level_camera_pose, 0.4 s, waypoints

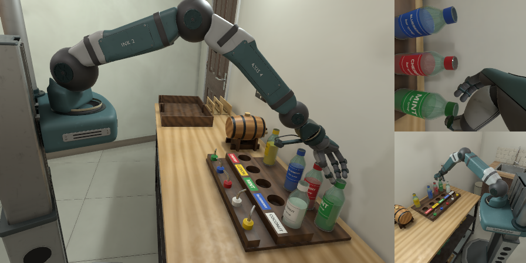R 441 352 566, 37 78 -51, 80 0 60, 39, tips 15 20 124, 24 73 125, 6 74 125. Base. Camera 540, 3 39 92, 100 -8 0
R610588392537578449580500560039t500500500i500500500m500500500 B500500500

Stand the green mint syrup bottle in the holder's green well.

R612591390537578449581500559031t500504500i500496500m500496500
